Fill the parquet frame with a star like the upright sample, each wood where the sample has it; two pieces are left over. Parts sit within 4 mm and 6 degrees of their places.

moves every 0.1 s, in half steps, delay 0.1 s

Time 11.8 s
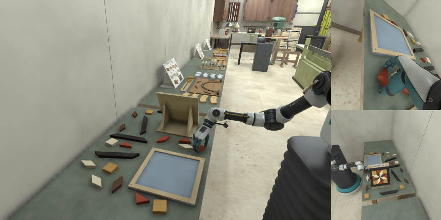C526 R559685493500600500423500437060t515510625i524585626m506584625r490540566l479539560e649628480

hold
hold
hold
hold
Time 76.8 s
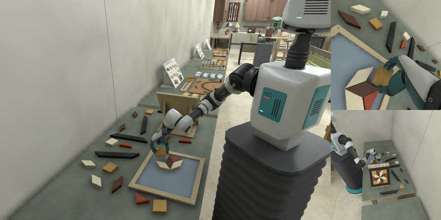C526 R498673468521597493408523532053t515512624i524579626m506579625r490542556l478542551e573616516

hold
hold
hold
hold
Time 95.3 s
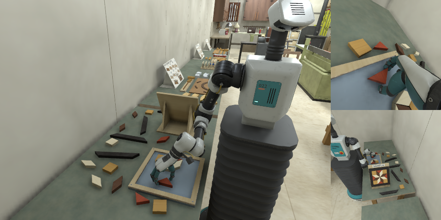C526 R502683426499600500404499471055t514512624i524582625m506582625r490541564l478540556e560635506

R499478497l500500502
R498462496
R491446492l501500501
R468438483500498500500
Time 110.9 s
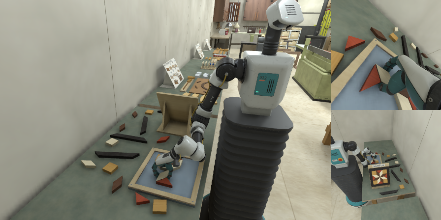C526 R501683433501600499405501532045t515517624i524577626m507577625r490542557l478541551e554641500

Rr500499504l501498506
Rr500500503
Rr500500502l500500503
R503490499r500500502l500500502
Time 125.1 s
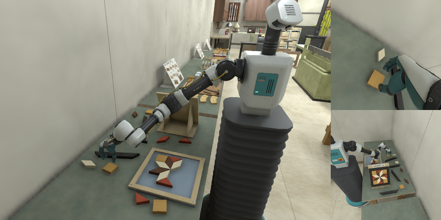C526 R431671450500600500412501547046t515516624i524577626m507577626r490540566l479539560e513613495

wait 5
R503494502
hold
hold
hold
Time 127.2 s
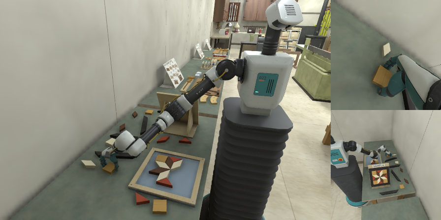C526 R431685450500600500412500547067t515506624i524587626m507588626r490540566l479539560e518619487

hold
R503496502t500506500i500490500m500490500
hold
Ri500497500m500495500
Rt500501500i500499499m500499499
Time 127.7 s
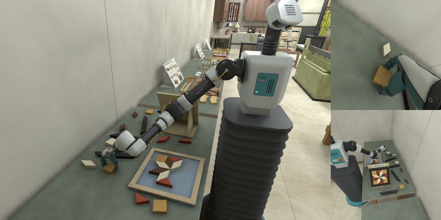C526 R431685451500600500412500547056t515510624i524580626m507581626r490540566l479539560e518619487

Rt500506500i500497499m500497499r500500499
Rt501511499i500493499m499494498r500500497l501500497
Rt501515499i499492500m499493499
Rr500500497
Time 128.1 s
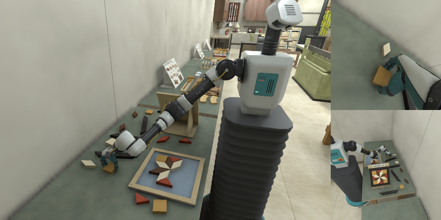C526 R431685451500600500412500547054t515511624i524579625m507580625r490540565l479539559e518619487

Rt501515498i499492499m500492499r500500497l501500497
hold
Rr500500497
Rr500500497l500500498
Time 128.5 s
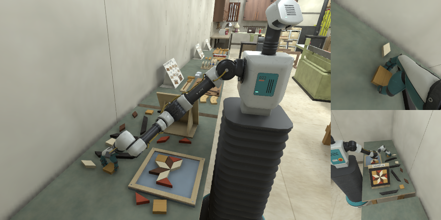C526 R431685451500600500412500547053t515511624i523579625m506579625r490540561l479539555e518619487

R503490499
R503478499
R504462500t500516499r500501498l500501499
R507446500
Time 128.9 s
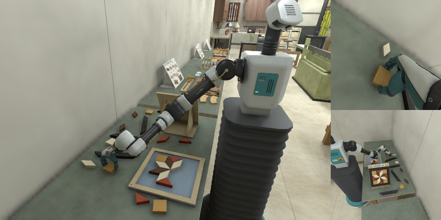C526 R431684450500600500412500547053t515511624i523579625m506579625r490540558l479539553e517619488

R526438492498498496500
R552436482497494494500r499501499l500501499
R579448472496492491500
R594462467494490490500
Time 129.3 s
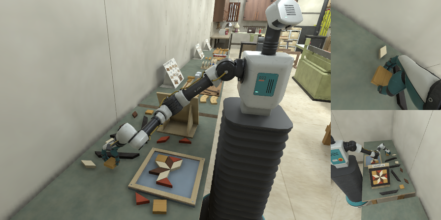C526 R436674449501600499411501546053t514511624i523579625m506579625r490541557l479540552e514614498

R597480465495490488500r500502499l500501499
R597490465495492488500
R597498465495492488500
R597504465495490488500
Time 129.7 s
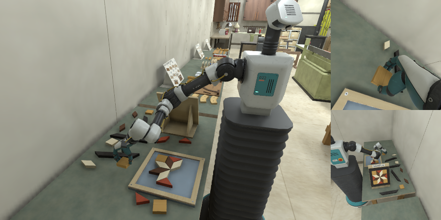C526 R454669442508600496409508540053t514511624i523579625m506579625r490543556l478542551e512610506

R598508463496490486500
R598510463496490486500
R589510467495492488500
R570510472496494491500
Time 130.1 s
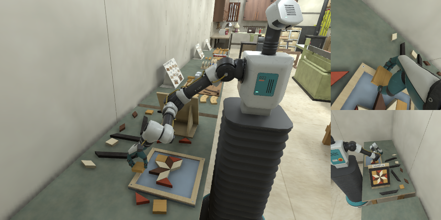C526 R474670435516599494407517534053t514511624i523579625m506579625r490543556l478542551e518616507

R548508482
R525502489499498497500
R509500496
hold
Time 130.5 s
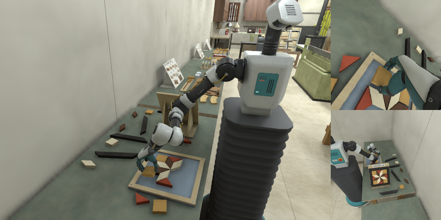C526 R484672432520598493407521531053t514511624i523579625m506579625r490543556l478542551e524623505

R503498499
hold
hold
hold
hold
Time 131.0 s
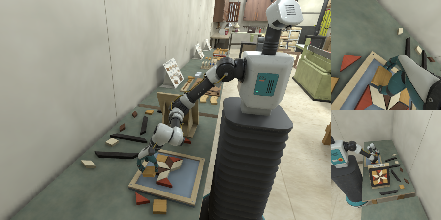C526 R484672431520598493407522531053t514511624i523579625m506579625r490543556l478542551e524623505

hold
R501498498
hold
R501498498
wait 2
R500508500
R498518499499500497500
R500528500
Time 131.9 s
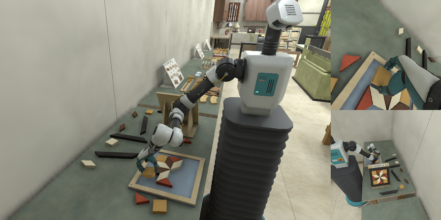C526 R484674431521598493407522531053t514511624i523579625m506579625r490543556l478542551e524624504

R502528501
R510524503
R515516506
R515510506
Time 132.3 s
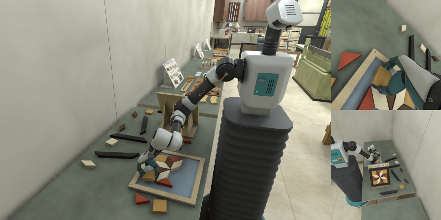C526 R485679432522597493408523530053t514511624i523579625m506579625r490543556l478542551e527626504

R513504505
hold
R504498500
hold
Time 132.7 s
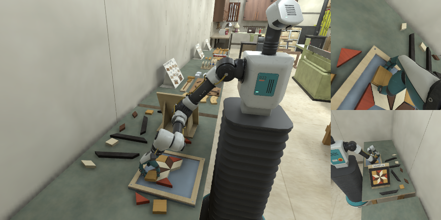C526 R487681433522597493408523530053t514511624i523579625m506579625r490543556l478542551e529627505

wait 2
Rt500508500i500496500m500497500
Rt501500500i500499500m500499500
Rt500498500i500502500m500502500
Rt500496500i500504500m500504500
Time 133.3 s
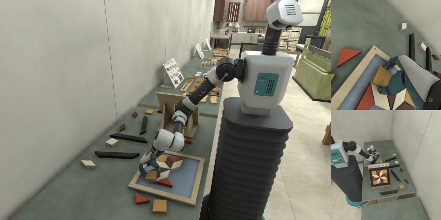C526 R487681433522597493408523530055t515509625i524579625m506579626r490543556l478542551e529627505

Ri500504500m500504500
Rt500498500i500504500m500504500r500499501l500499501
Rt500501500i500503500r500499502
Rr500498506l500499504
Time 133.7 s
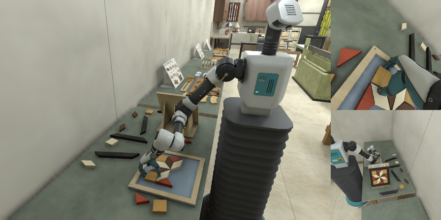C526 R487681433522597493408523530062t514507625i524583625m506584626r490543556l478542551e529627505

R503498499r500499504l501497505
Rl501499506
R508496498r500500502
R511496497l500501503
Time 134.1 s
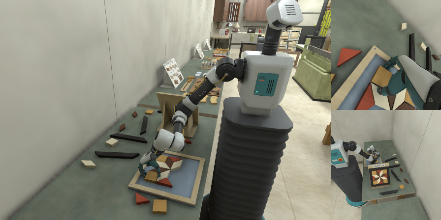C526 R487681433522597493408523530062t514508625i524585625m506585625r490541561l478539556e529628505

R509492496r500500502l500500502
R504486498r500500502
R501478498r500500502
R500470500r500500502
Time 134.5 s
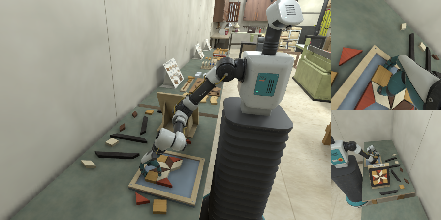C526 R488680432522597493408523530062t514508625i524585625m506585626r490541563l478539559e529628505

R499460495502496501500r500500502
R496448486501486503500
R494446478501476505500
R492456470501466505500
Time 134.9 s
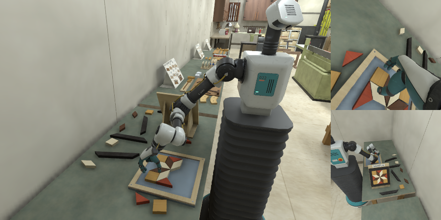C526 R487671431521598494406521525062t514508625i524585625m506585626r490541566l478539560e525624506

R491470464501460505500
R490482462500458507500
R490490462500458507500
R489498463500458507500
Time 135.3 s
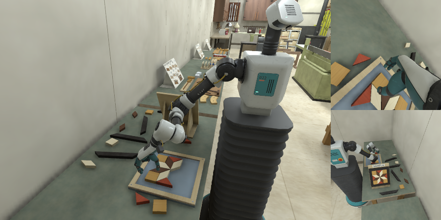C526 R485666425517599501401517499062t514508625i524585625m506585626r490541566l478539560e523623503

R489498463498458508500
R491500464498460508500
R491500464496460507500
R491502464496458507500
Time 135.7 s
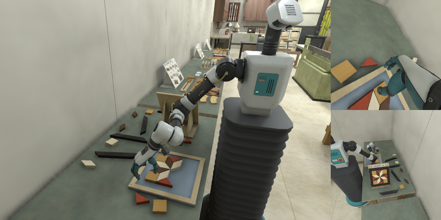C526 R482667418512599504405513471062t514508625i524585625m506585626r490541566l478539560e525625501

R490502466496458507500
R490504466496460507500
R488504465496460507500
R491506464496458507500
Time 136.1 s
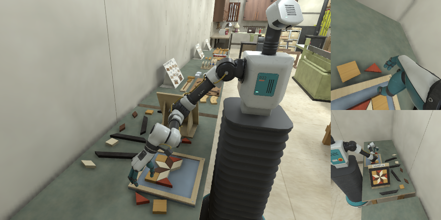C526 R480668411506600504417508445062t514508625i524585625m506585626r490541566l478539560e524625499

R491506464494458506500
R490508466492458505500
R489508471495464504500
R492506474495470504500
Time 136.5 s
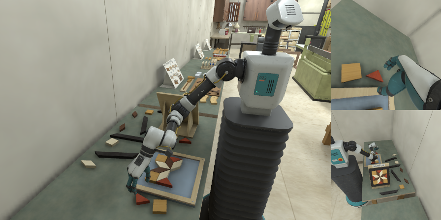C526 R477670405502600503433503426062t514508625i524585625m506585626r490541566l478539560e524624496

R497504482496480502500
R501500491497490501500
R501498498
hold
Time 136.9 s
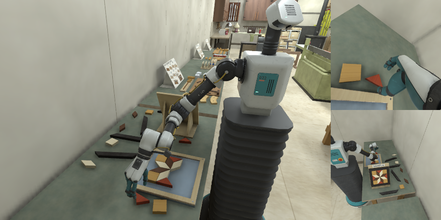C526 R476671401500600501445501416062t514508625i524585625m506585626r490541566l478539560e523624494

hold
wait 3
R504528500499500502500t501509500i500495500m500495500
R504558500
R506570501t500504500i500495500m500495500
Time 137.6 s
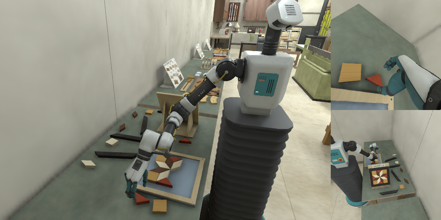C526 R476672401500600500445500416059t515510625i524584626m506584626r490541566l478539560e524625494

R503554499t500503500i500495500m500495500
R503532499i500498500m500498500
R502514501t500507499i500497500m500496499r500500498l501500499
R502502501t500502500r500499500l501500500
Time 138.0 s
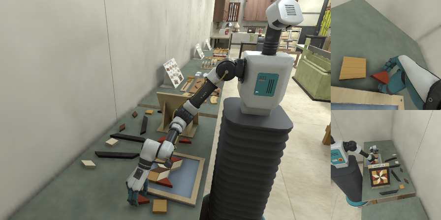C526 R476685401500600500445500416046t515517625i524578626m506578626r490541566l478539559e529629491

Rt500506499i500495499m500495499r500500499l500500499
Rt500498500i500499500m500501500r500500501l500500501
Ri500501500m500502501
hold
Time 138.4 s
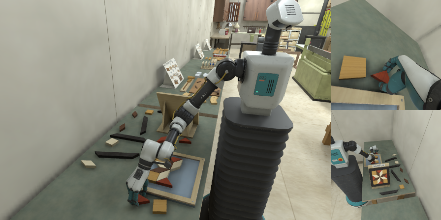C526 R476685401500600500445500416040t515520624i524575625m506575625r490540565l479539559e530630491

Rt500504500i500495500m500493500
Ri500494500m500495500
Rm500495500
Rt500504500i500495500m500495500
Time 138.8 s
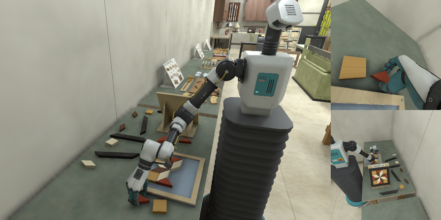C526 R476685401500600500445500416034t515522624i524571625m506571625r490540566l479539560e530630491

Ri500495500
Rt500502500i500499500m500499500
Rt500508498i499498499m500498498r500500498l500500498
Rt501514497i499496499m500495498r500500497
Ri499494499l501500497
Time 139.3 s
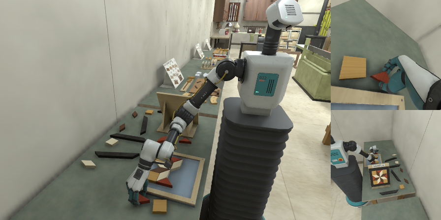C526 R476685401500600500445500416031t515523624i524569626m506569625r490541565l479539559e530630491

Rt501513497i499492498m500492498r500500497
Rt501513497r500500497l501501497
Ri499492498r500500497
R503490499r500500497l500500498
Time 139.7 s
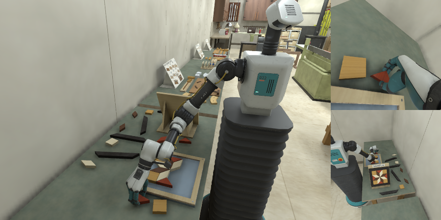C526 R476685401500600500445500416029t515525624i524569625m506568625r490540562l479540556e530630491

R503478499r500500497l500500498
R502460501500498500500
R501442503499494502500t501514497r500501498l500501498
R500436507496486502500
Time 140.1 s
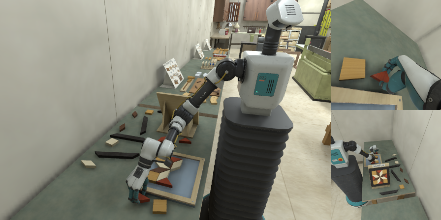C526 R476682401500600500445500416029t515525624i524568625m506568625r491540558l479540553e528629492

R502444513496474502500
R502456517495464501500r499501499l500501499
R500468519494460503500
R500476519492460502500
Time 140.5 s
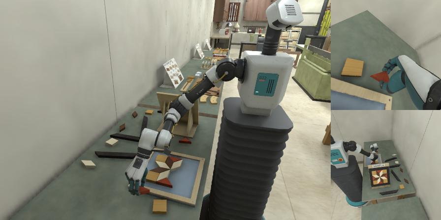C526 R476671403498600497459497409029t515525624i524568625m506568625r490541557l478541552e520620500

R502482520493460500500r500501499
R502486520493460500500
R501490522493462500500
R501494522493462500500
